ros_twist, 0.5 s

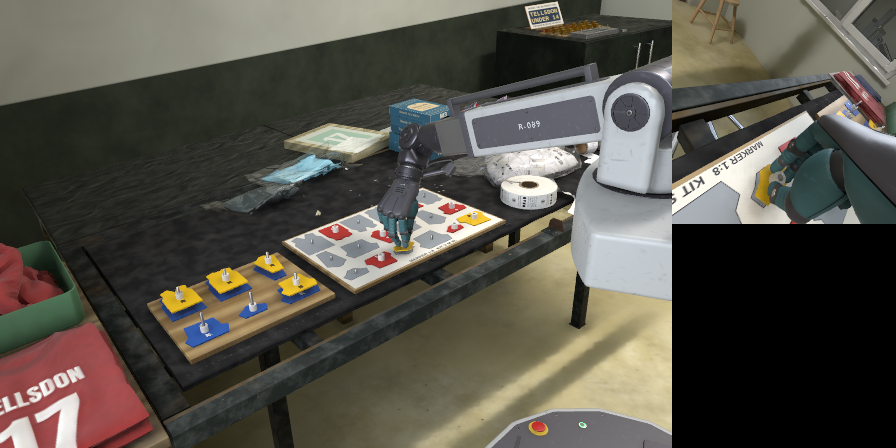R 511 -100 38, 0 0 -100, 11 99 0, 6, tips 15 36 122, 24 57 122, 6 57 122, -8 29 67, -17 31 60. Base. Camera 84 985 662, 43 -79 -44, -89 -45 -8

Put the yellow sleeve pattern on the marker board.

twist: {linear: {x: -0.001, y: 0.001, z: -0.020}, angular: {x: 0.00, y: 0.00, z: 0.00}}
gripper: {position: 0.010}
thumb: {thumb_x: -0.002, thumb_y: -0.015, thumb_z: 0.004}
index: {index_x: 0.002, index_y: 0.013, index_z: 0.003}
middle: {middle_x: -0.001, middle_y: 0.012, middle_z: 0.004}
ring: {ring_x: 0.001, ring_y: 0.000, ring_z: 0.001}
little: {little_x: 0.000, little_y: 0.000, little_z: 0.000}
cmd_vel: {linear: {x: 0.000, y: 0.000}, angular: {z: 0.000}}
